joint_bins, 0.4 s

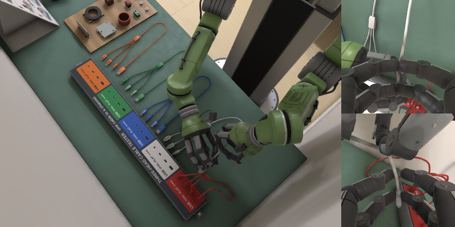R joints -12 -19 43 54 104 -53 -34, 547 85 74, 52 84 -15, 70 -33 64, 7, tips 18 -11 146, 18 11 147, -18 10 147, -18 -9 148. L joints -4 -13 47 86 142 142 40, 482 95 106, 13 -30 -95, 14 95 -28, 0, tips 18 7 132, 18 -5 132, -18 -7 132, -18 6 132. Torso joints 718. Base. Camera 802 66 980, -32 -17 -93, -61 79 6

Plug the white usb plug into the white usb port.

128 128 128 128 128 128 128 0 128 135 126 128 119 125 128 127 127 128 130 127 128 128 128 128 128 128 128 63 128 154 137 128 96 140 128 98 140 128 159 140 128 128 128 128
